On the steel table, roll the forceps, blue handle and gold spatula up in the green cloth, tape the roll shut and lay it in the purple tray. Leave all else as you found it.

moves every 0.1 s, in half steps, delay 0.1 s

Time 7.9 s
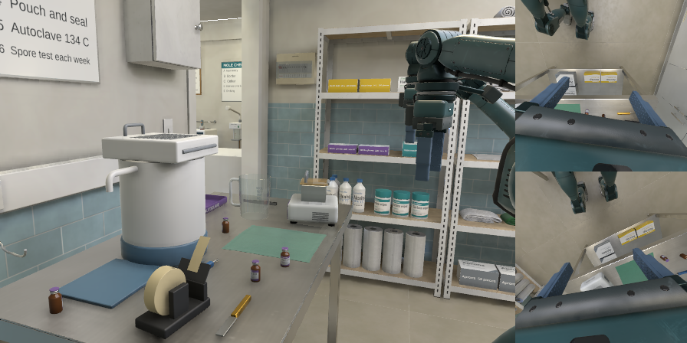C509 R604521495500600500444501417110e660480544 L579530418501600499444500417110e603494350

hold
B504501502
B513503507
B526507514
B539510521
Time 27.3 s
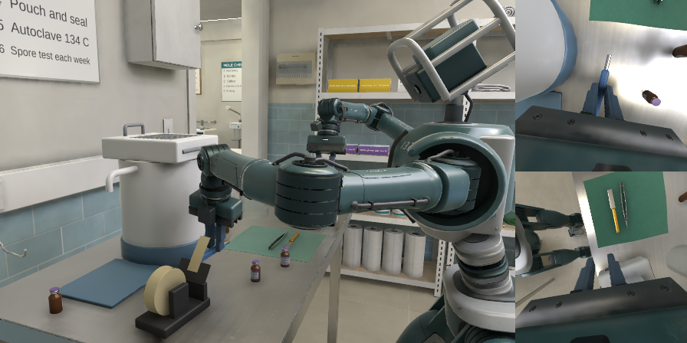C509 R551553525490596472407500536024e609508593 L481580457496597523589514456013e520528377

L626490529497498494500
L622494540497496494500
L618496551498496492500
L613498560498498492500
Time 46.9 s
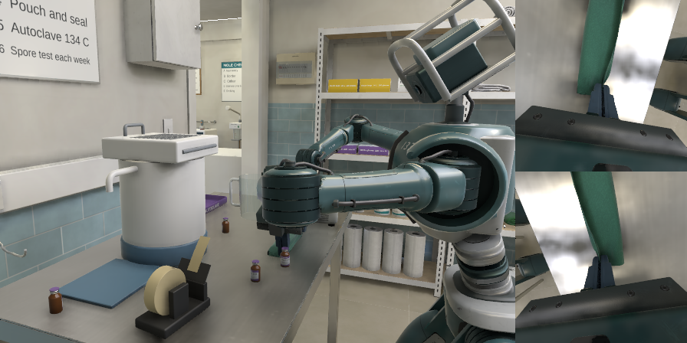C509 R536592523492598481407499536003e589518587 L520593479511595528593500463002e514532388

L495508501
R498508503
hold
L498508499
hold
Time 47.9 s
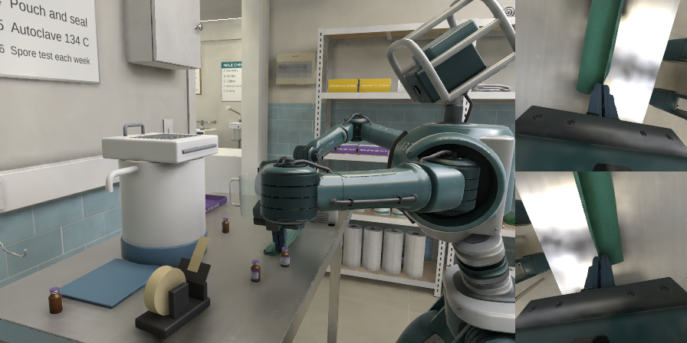C509 R534588524493598482407500536002e589517587 L517589480512595528593499463002e514531389

R482492508 L480492507
R487516506 L485516505
R494520503e495502497 L492520502
hold
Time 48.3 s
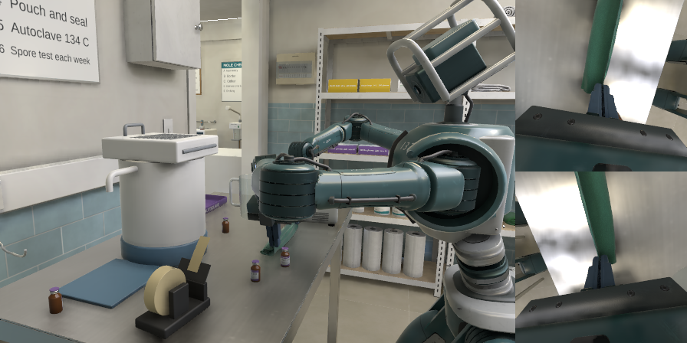C509 R531588526493598482407500536002e589517587 L514589481512595527593499463002e514530390

L501502498
hold
R500498500 L500498500
R495488501503500499500 L495488501499500502500
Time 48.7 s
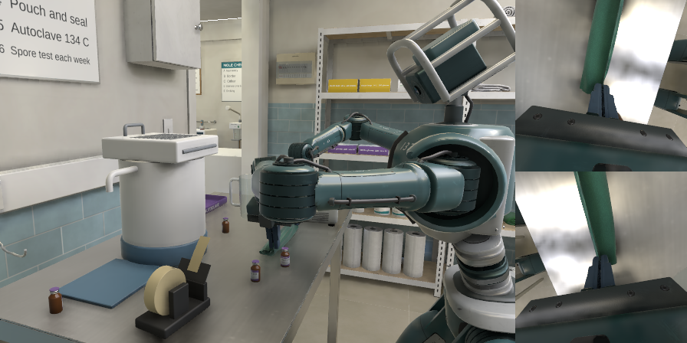C509 R531588526493598482407500536002e588516586 L514589481512595528593499463002e514531390

R488478505506500501500 L488478505501500505500
R482486508509500512500 L483484506505500515500e502484497
R479500509512502523500 L478498506509500524500
R486514508513502526500 L484514504510500527500
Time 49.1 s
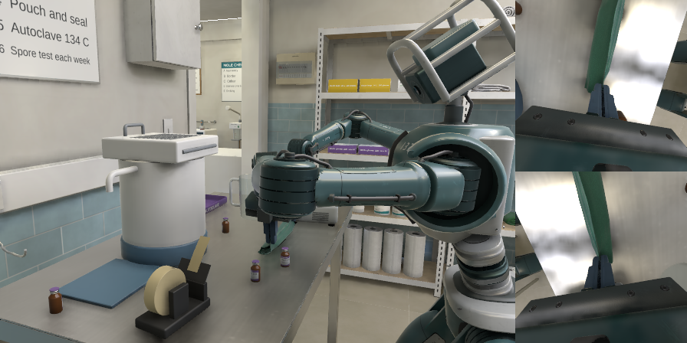C509 R528585527487598486407493536002e588514586 L511586482505595530593507463002e514529390

R493518505509500524500 L492522502508500523500
R497514501505500515500 L497516501505500515500
hold
R500502500
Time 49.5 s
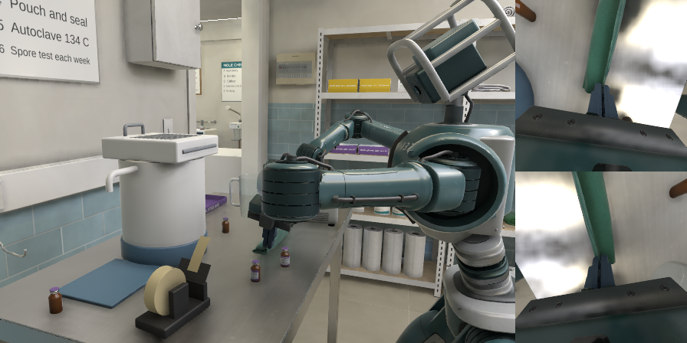C509 R526588527474596492409478536002e589514586 L509589483492593535591522464002e515530388

hold
R502498501 L500496500498500499500
R505482499496500491500 L505482499496500491500
R508466498494500483500 L509466496494500483500
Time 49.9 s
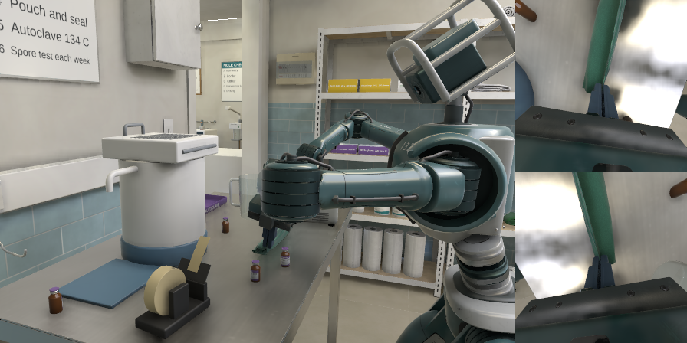C509 R527588527474596492409479536002e589514586 L510588483493594535591521464002e515529388

R509456496492500477500 L509458496492500477500
R506460497491498476500 L506460497490500478500
R494484503492498482500 L494482503492500482500
R482512508494500490500 L482510508
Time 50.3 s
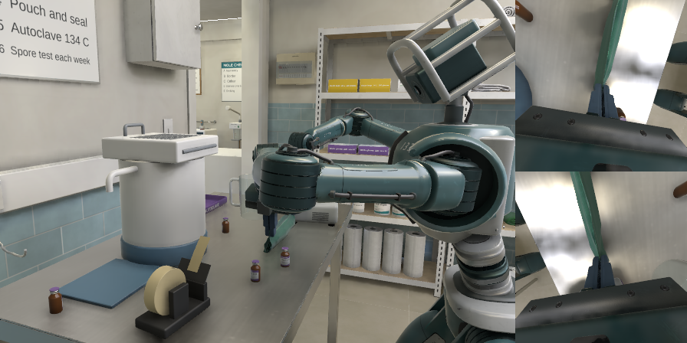C509 R528580527490598486407496536002e589512585 L511580482507595529593505463002e514527390

R474528508499500497500 L474528508
R475530511502500504500e486504492 L474530508501500503500
R479532509505500512500e493502496 L477532508503500511500
R484528507505500515500e501506503 L483530506505500515500
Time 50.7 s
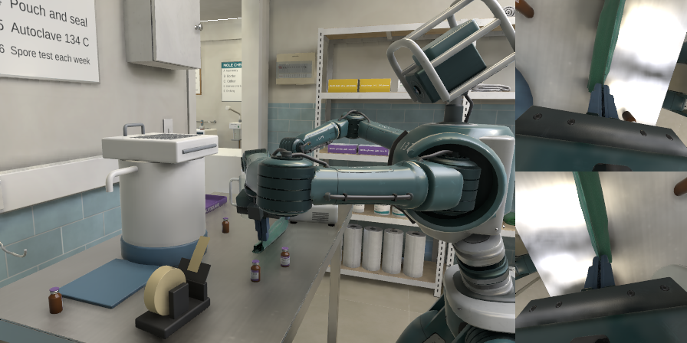C509 R523585529491599486407497536002e585514584 L506586484508595529593503463002e513529393

R494520503504500509500 L492518502
R497506501502500504500 L497506501502500504500
hold
R500500500
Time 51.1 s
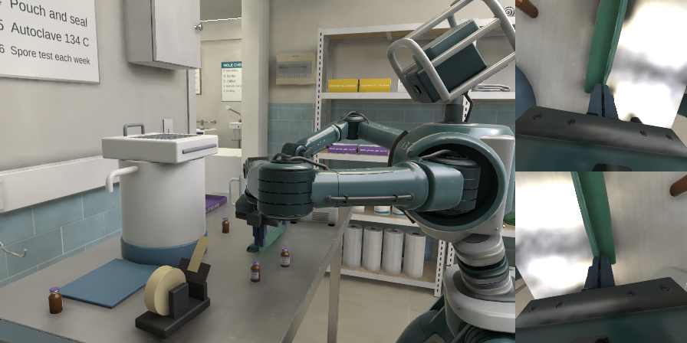C509 R521588529485598488407490536002e585515584 L504589485503595531592510463002e513530393

hold
hold
R500500500500500500507 L501500498500500500508
R502500501500500500516 L501500498499500502516
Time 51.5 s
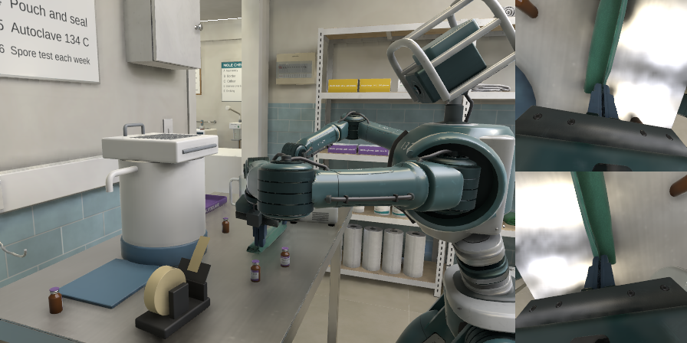C509 R522588529485598488407490536002e585515584 L505589485503595531592510463003e513530393

L503502499
R503502499500500500515 L503502499500500500510
L503502499
R503502499
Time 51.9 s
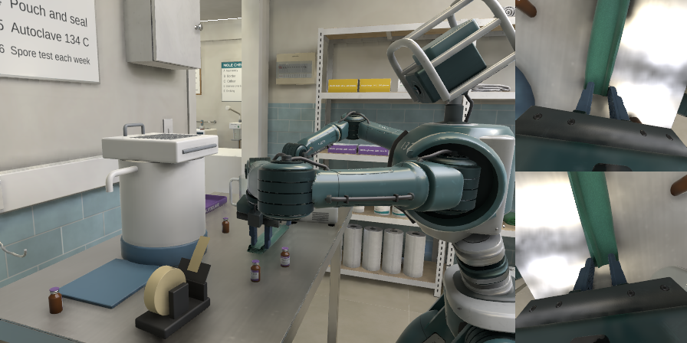C509 R522589529485598488407490536026e585515584 L505589484502595531592510463026e513530392

hold
hold
hold
R508492491500500493510 L512494500485498498510
R517486482500502488500 L522490499471498497500
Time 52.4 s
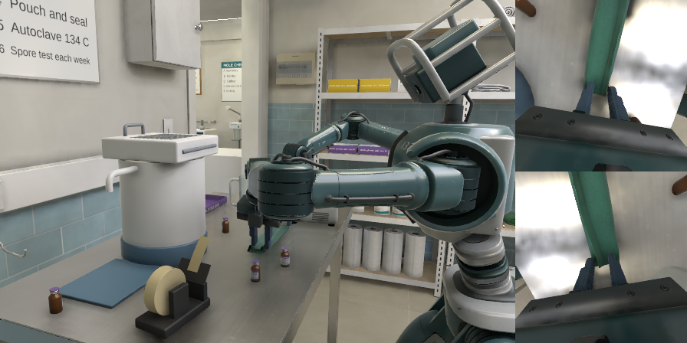C509 R522589529485598488407490536026e586515584 L505590484502595531592510463026e513530392

R518496485499500490500 L522498499478498499500
R514510492 L515510495
R504518498 L505516496
R496516502 L496516500
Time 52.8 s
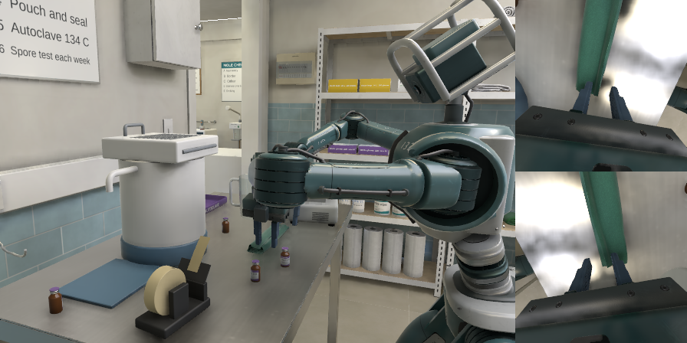C509 R525588527491599487407496536036e584515583 L509589484503598518593504464036e512528398

R488510505 L488510505
R484504507 L484504507
R483500506 L482500508
R483500506 L483500506e499492511
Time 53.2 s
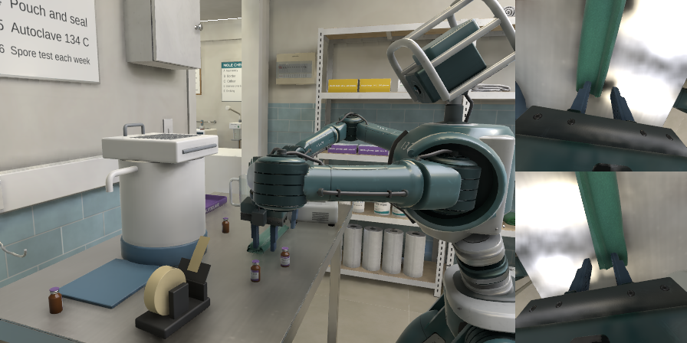C509 R523590527491599487407496536036e583516583 L507591485503598518593504463036e511529399

L488500505e499492506
hold
hold
hold
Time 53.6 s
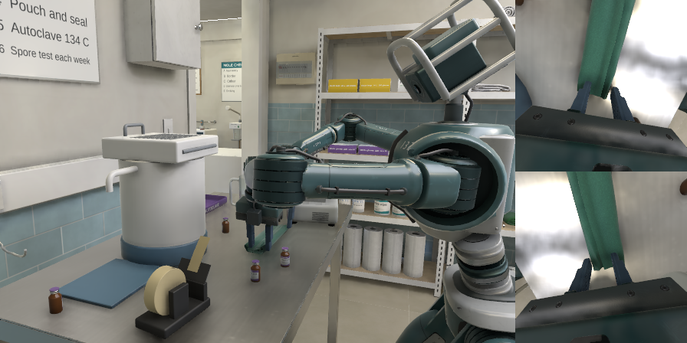C509 R521590528491599487407496536036e582516582 L505591485503598518593504463036e511528401

hold
R500472500 L500468500
R501442503 L499436497500498500500
R505422515 L493416484501488503500
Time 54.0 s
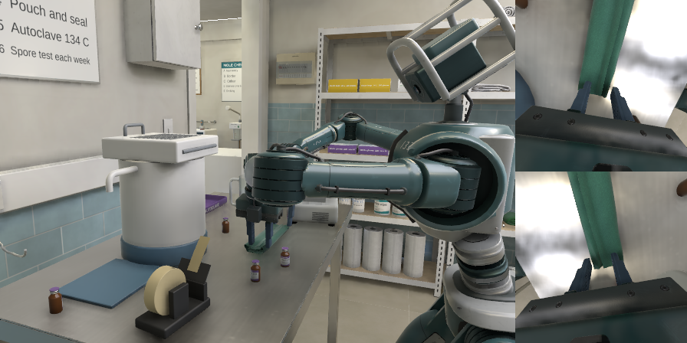C509 R521587528491599487407496536036e583516582 L504587486503598518593504464036e511527400

R512418528 L487412467499476506500
R517412542 L476412449497462510500
R523410552e552466518 L468416435496450511500
R521422551 L463436428493444512500
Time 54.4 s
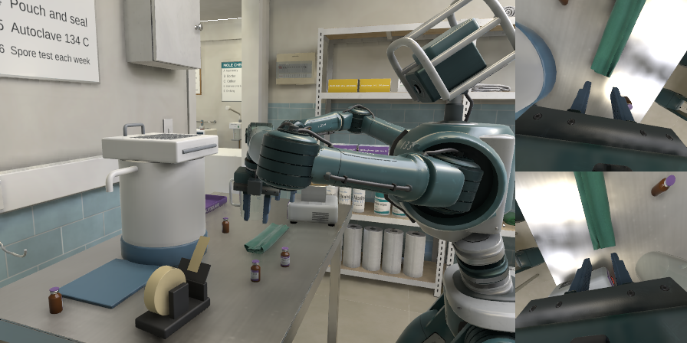C509 R524569535491599487407496536036e589510585 L500569478494598517598509484036e514519395

R517440539 L462456425491444511500e523470460
R508468523 L463476424491444511500e521476464
R502488508 L464488422490444510500
L466496423488444509500
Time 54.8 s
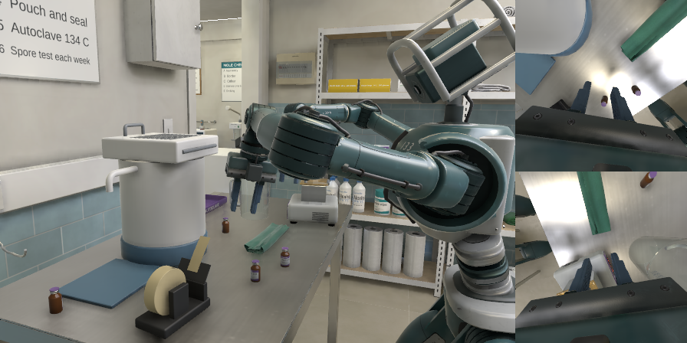C509 R527559542491599487407496536036e597506588 L492560462480598506595518524036e518513385

L465498425488444509500
L468500424489444507500
L468498424487442506500
L469496425485444505500
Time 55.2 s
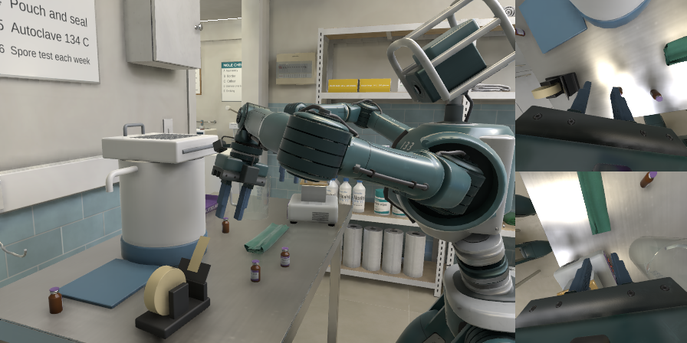C509 R527559542491599488407496536036e597505588 L485560446475596488577527558036e521512380

L470494428485446503500
L477496436487452502500
L482496451490462501500e503494499
L491496472495478501500e502494501
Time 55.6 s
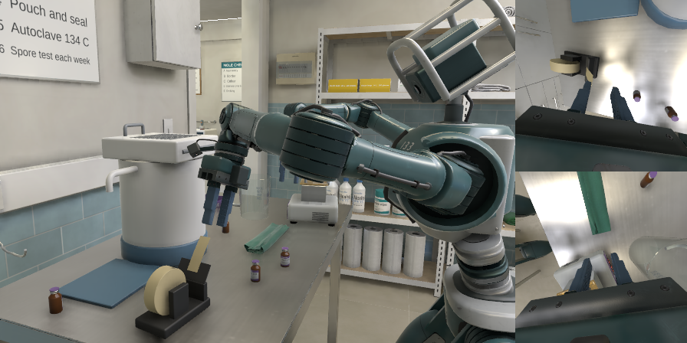C509 R527559542491599488407496536036e597505588 L480559431480594471550535579036e522512378

Le502494501
L500500500
hold
hold
hold
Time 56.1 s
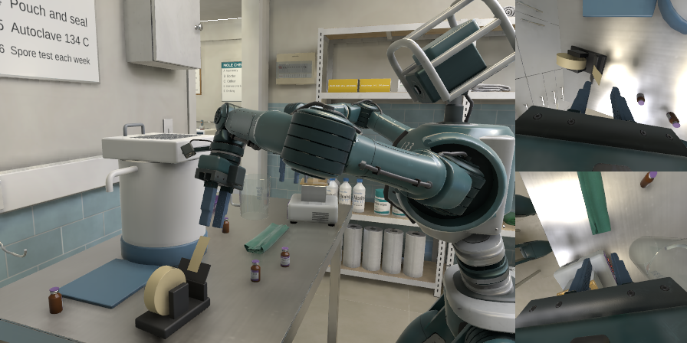C509 R527559542491599488407496536036e597505588 L479558429482593468545537581036e522511378

L499500502
hold
L499500502
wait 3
L491514492485500505500
L483530486471500514500e489494524
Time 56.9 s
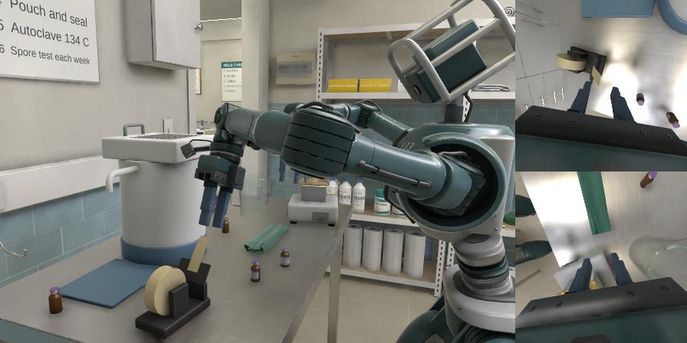C509 R527559542491599488407496536036e597505588 L479558429482593468545537581036e522511379

L481536485467500518500e488486532
L483530486468500519500e488488532
L490518490480500511500
hold
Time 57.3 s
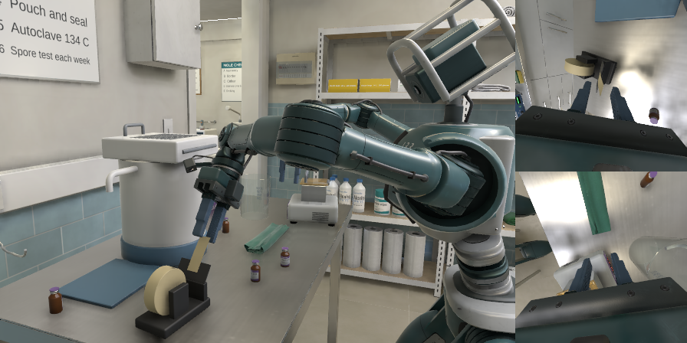C509 R527559542491599488407496536036e597506588 L475565426472581449540558571036e520509385

hold
L500500500500500500464
hold
hold
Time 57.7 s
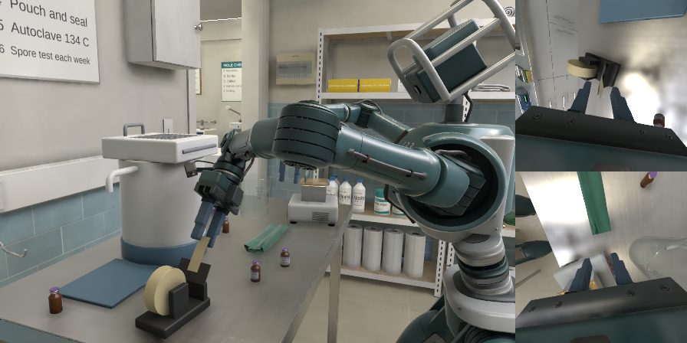C509 R527559542491599488407496536036e597505588 L475565426470579446539561569035e519509386

hold
hold
hold
hold
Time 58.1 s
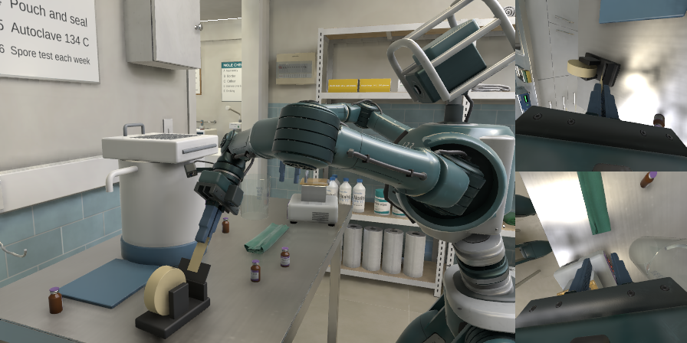C509 R527559542491599488407496536036e597505588 L475566426470579446539561569002e519509386

hold
L495488493
L492474486
L497458494
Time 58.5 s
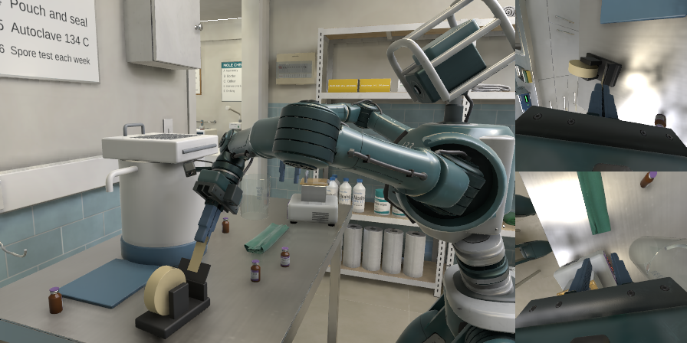C509 R527559542491599488407496536036e597505588 L474565424471579446539561569002e519509385

L506444513e509466508
L518444533499508502500e509454521
L523460548500516500500e507460525
L531490571500532500500
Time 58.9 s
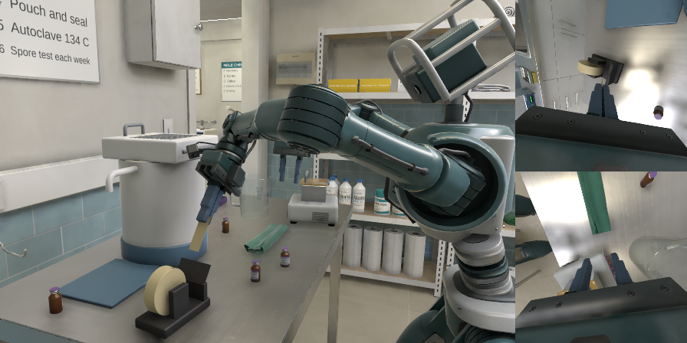C509 R527558542491599488407496536036e597505588 L476554428468579447541562567002e521503386

L537516593497548501500
L542530604497558501500
L543534605499560502500
L545536606499562502500
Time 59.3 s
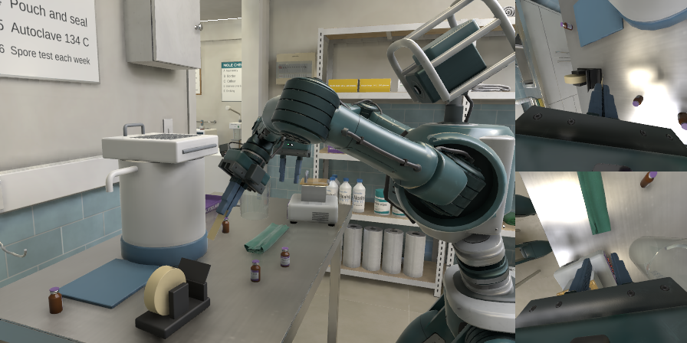C509 R527559542491599488407496536036e597506588 L484558448452578461562562548002e520500394

L546536609499562502500e488498553
L545536611500562500500e489500556
L546534609500562500500e488508553
L547534607501560503500e485522554
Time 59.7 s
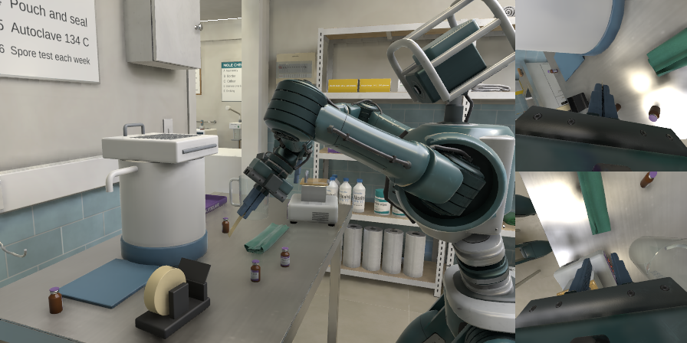C509 R527559542491599488407496536036e597505588 L494565471439578485576563517002e517500405

L549536608501560503500
L548534606502558501500
L544530597502554501500
L533522572502542501500
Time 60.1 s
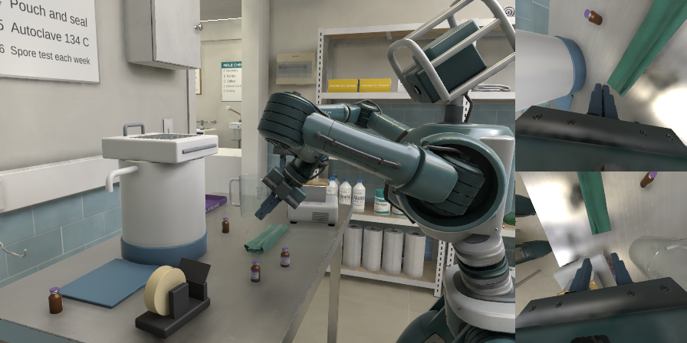C509 R527559542491599488407496536036e597506588 L504572493437577513575564484002e515505417

L521514549500528500500
L509506524500514500500
hold
hold
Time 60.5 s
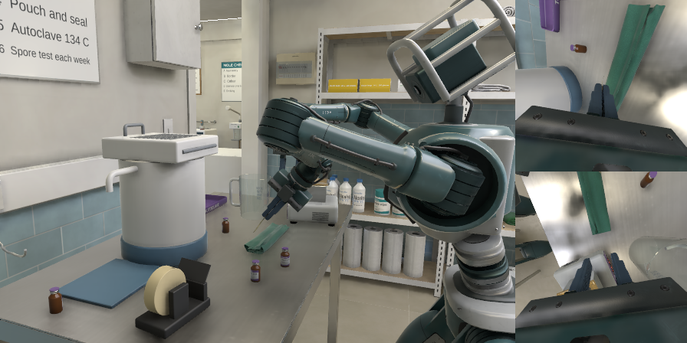C509 R527559542491599488407496536036e597506588 L508575502440577524571564471002e514507422

hold
hold
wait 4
L501516498
L504532498499500497500
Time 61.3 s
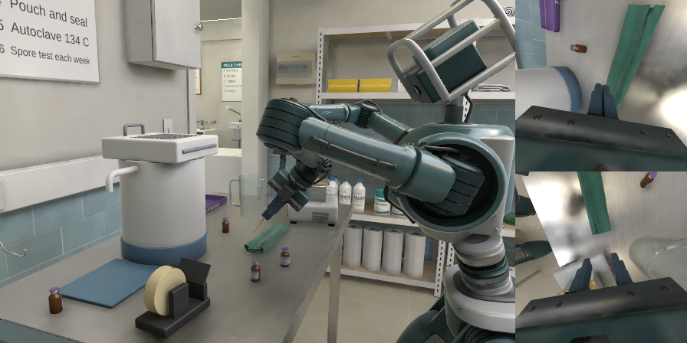C509 R527559542491599488407496536036e597506588 L508575502440577524571564471002e514507422

L509538496495500485500e496510502
L515534495490500473500e497508498
L517528494485500462500
L517528494482500455500
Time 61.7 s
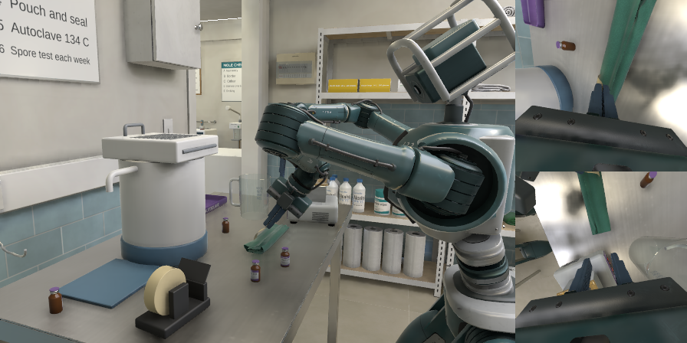C509 R527559542491599488407496536036e597505588 L510582501448583520577556469002e513510423

L511524497481500452500
L507520500484502452500
L504516500484502452500
L503514499483500453510
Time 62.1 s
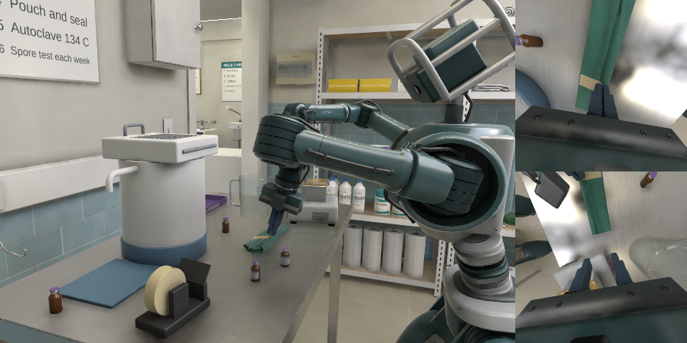C509 R527559542491599488407496536036e597505588 L512587500479597508590523464002e512515422

L499508502489500471508
L494502503497500489513
L491498504
L491498504499500502514
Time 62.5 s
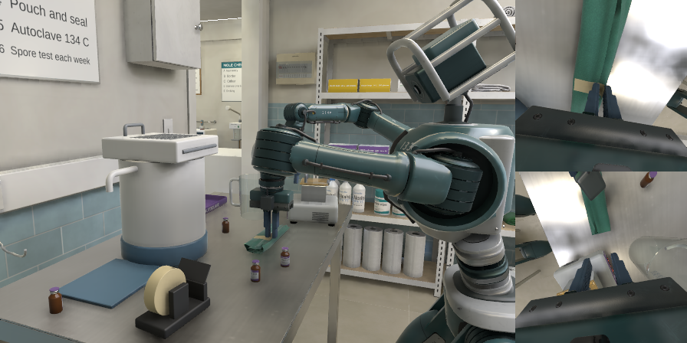C509 R527559542491599488407496536036e597505588 L512589500501600500593499463012e511520425

L491500504
L491500504
L495510501
L498518499
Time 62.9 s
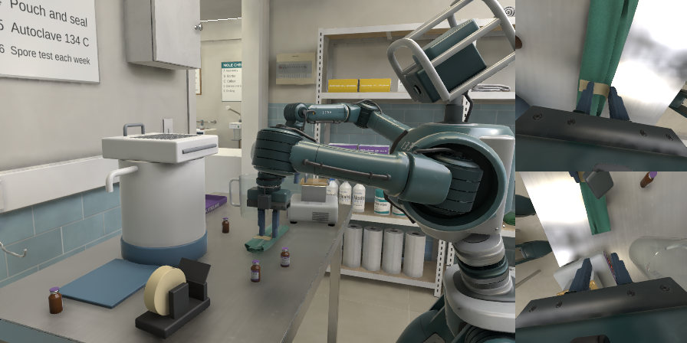C509 R527559542491599488407496536036e597505588 L510589501500600500593500463026e511520426

L500514500
hold
hold
L504510498500500500512
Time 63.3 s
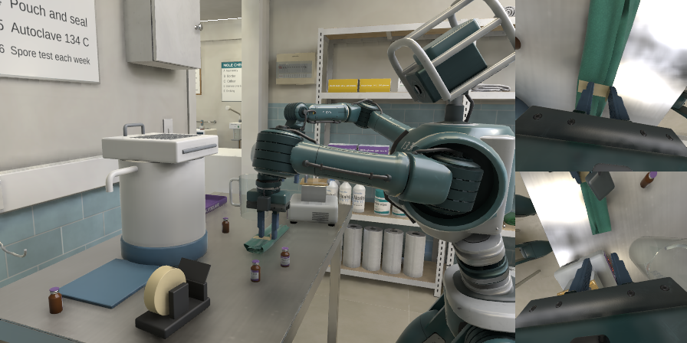C509 R527559542491599488407496536036e597505588 L510590501500600500593500463026e511521426

L510510494500500500524
L513510494
L516506493500500500523
L513506494
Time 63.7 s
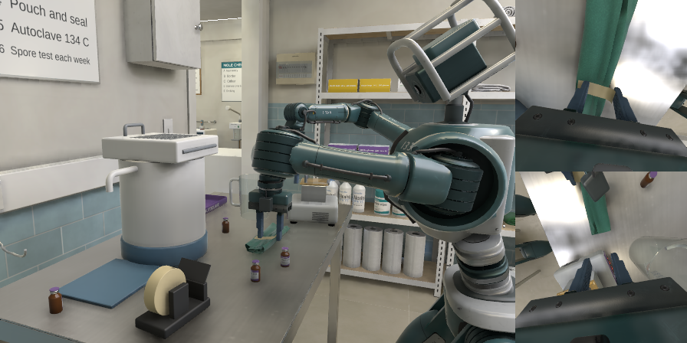C509 R527559542491599488407496536036e597505588 L512591500500600500593500463048e511521426

L513506494499500497513
L512506495
L510506494
hold
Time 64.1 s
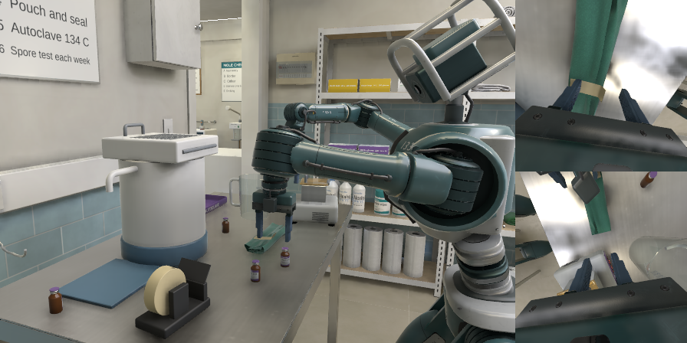C509 R527559542491599488407496536036e597505588 L514591499500600500593500463070e511520425

L505504499
L506494497
L512482495
L520482493
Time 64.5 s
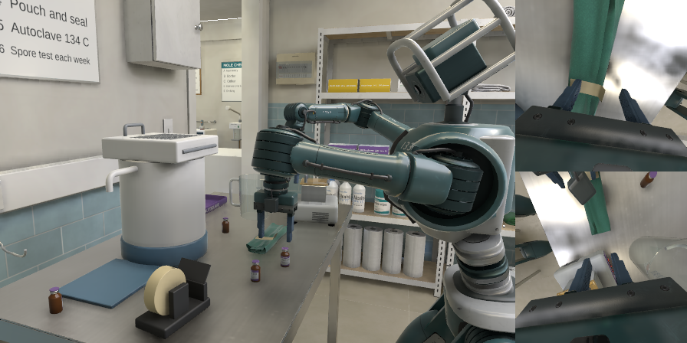C509 R527559542491599488407496536036e597505588 L515590499500600500593500463070e511520424

L529492489500500500500
L530504487
L524510491
L515516495
